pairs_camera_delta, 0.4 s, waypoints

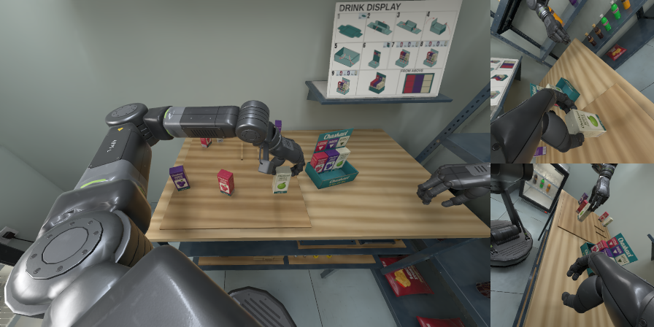R 540 105 461, 2 71 70, -94 -22 26, 31, tips 15 24 124, 24 70 126, 7 70 126, -10 40 66, -22 39 60. L 123 25 517, 0 55 83, -100 5 -3, 43, tips 15 -16 125, 24 -74 126, 6 -74 125, -10 -40 61, -21 -40 54. Base. Head 35 43. Camera 542, -2 -71 -70

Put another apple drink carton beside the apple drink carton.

R: position x=+1 y=+0 z=+0 rotation rx=+0.0 ry=-0.1 rz=+0.1 grip=-1 thumb thumb_x=+0 thumb_y=+0 thumb_z=+0 index index_x=+0 index_y=+0 index_z=+0 middle middle_x=+0 middle_y=+0 middle_z=+0 ring ring_x=+0 ring_y=+0 ring_z=+0 little little_x=+0 little_y=+0 little_z=-1 | L: position x=+95 y=-35 z=+5 rotation rx=+0.5 ry=-3.0 rz=-2.2 grip=-15 thumb thumb_x=+1 thumb_y=-15 thumb_z=-2 index index_x=-1 index_y=+9 index_z=-1 middle middle_x=+0 middle_y=+6 middle_z=-1 ring ring_x=+0 ring_y=-1 ring_z=-4 little little_x=+0 little_y=+0 little_z=-2 | base forward=+0 left=+0 turn_left=+0.0
